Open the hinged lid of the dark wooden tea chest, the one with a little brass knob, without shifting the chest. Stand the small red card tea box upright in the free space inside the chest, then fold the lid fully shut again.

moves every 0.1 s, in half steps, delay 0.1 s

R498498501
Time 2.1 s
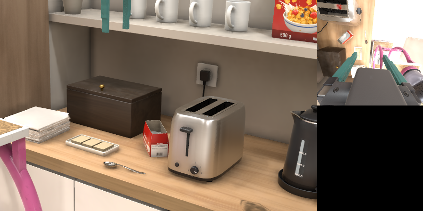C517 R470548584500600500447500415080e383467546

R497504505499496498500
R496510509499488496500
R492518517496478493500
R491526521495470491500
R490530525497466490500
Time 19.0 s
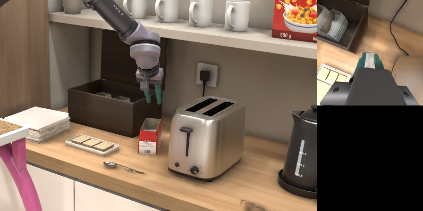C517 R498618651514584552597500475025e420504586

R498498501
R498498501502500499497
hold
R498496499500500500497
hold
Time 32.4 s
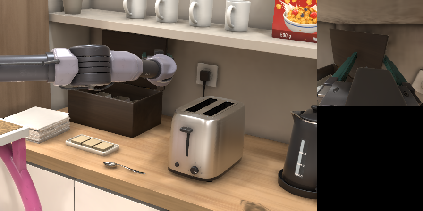C517 R498589711493500600600500507080e455569565

R474498449e515500432
R477496438e514498424
R478498427e512498414
R475496422e508500409
R465498425498498501500e503498412
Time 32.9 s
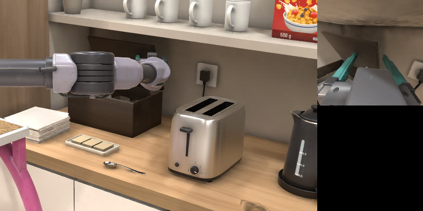C517 R492589696494500600600500506080e459569544

R464512435489498499500
R467526447479500498500
R470540456468500498500
R475550461463500500500
R478556466462500498500
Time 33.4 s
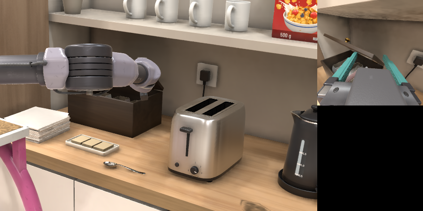C517 R484595679494514599600500506080e459559527

R481558470462500498500
R482558474463500500500e477410544
R486558479466500499500e477424552
R489554484470500498500e478438556
R491544488477500498500
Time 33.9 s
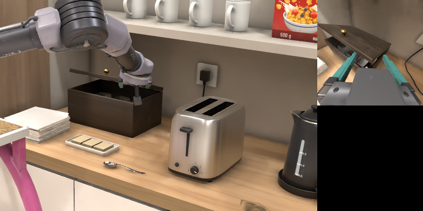C517 R480611670494546588600500506080e454534535

R494536491485500500500
R494530493492500500500e494490524
R494524491e499498513
R492518492e503508497
R491518490e506514490
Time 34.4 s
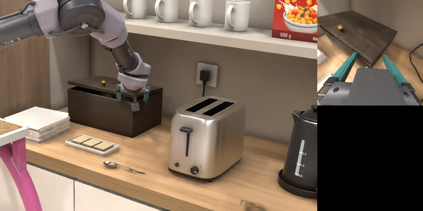C517 R478622668495557582600500507080e451528543

R492514492e506512490
R495506495e504508493
Re501504498
hold
hold
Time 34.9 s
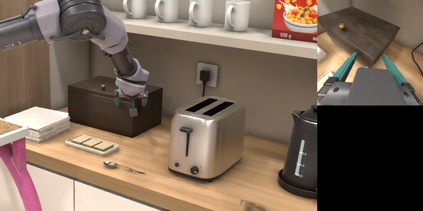C517 R477625666495557582600500506080e452531541

R488492485
R479484468
R475460463
R476436465
R477428467e468436467
R478432471e467440472
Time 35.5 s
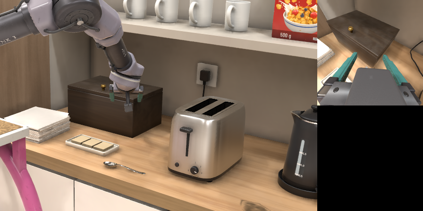C517 R473617659495557582600500506080e449523533

R484446478e473452478
R488462485e480468487
R492480492e490484494
Re498496499
hold
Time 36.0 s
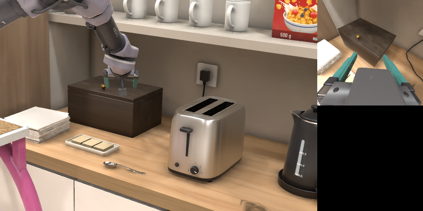C517 R469605653495557582600500506080e443512528

hold
hold
hold
hold
hold
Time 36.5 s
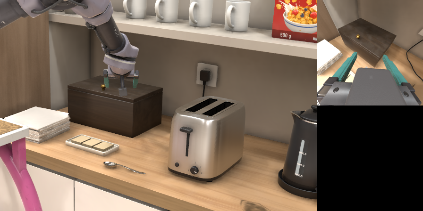C517 R470605653495557582600500506080e443512528

hold
hold
hold
hold
hold
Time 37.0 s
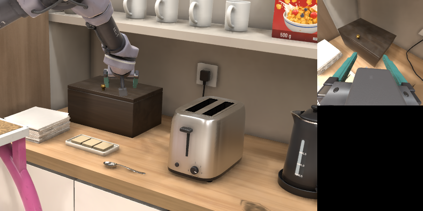C517 R470605653495557582600500506080e443512528

done
